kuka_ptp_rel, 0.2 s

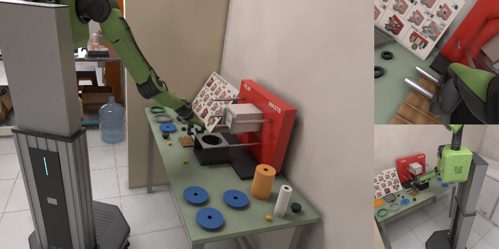R joints -7 35 62 -38 70, 353 -538 46, 1 0 -100, 49 -87 1, 11, tips 17 28 106, 18 66 107, 6 44 74, -10 40 67. Torso joints 875. Base. Camera -978 -714 775, 88 15 -44, 21 -98 8

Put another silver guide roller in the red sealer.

PTP_REL {A1 2.43, A2 -1.49, A3 -5.61, A4 4.65, A5 -0.69}
GRIP(11.7)
SET_thumb({thumb_x -0.1, thumb_y -1.5, thumb_z 0.1})
SET_index({index_x -1.1, index_y 0.5, index_z 0.0})
